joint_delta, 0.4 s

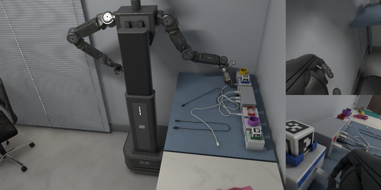R joints 7 19 76 55 -48 -68 128, 83 -688 32, 0 -43 -90, -100 0 0, 0, tips 14 31 90, 16 45 92, 6 37 56, -8 34 50, -18 33 46. L joints -40 72 -38 118 -23 -2 71, 132 222 75, -21 -27 -94, -79 62 0, 13, tips 14 -21 90, 15 -58 91, 6 -37 62, -8 -33 55, -18 -33 50. Torso joints 929. Base. Camera -1623 -436 1152, 79 22 -58, 20 -98 -9

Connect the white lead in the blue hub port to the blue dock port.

R506530497451496513514501t501511494i503488492m500500498r500501498l500501498 L504501495501501497500501t500500500i500500500m500500500r500500500l501500499 B500500500
